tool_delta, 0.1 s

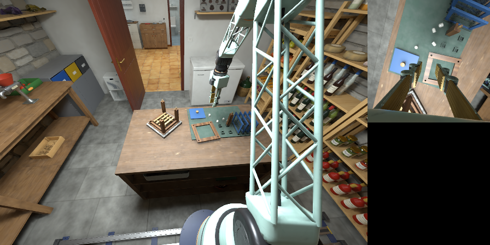R 240 612 802, -1 100 0, 31 1 -95, 44. Base. Head -5 47. Camera 1707, 0 73 69, 100 0 0

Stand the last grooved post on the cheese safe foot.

R548530505499501508500 B500500500 E500500
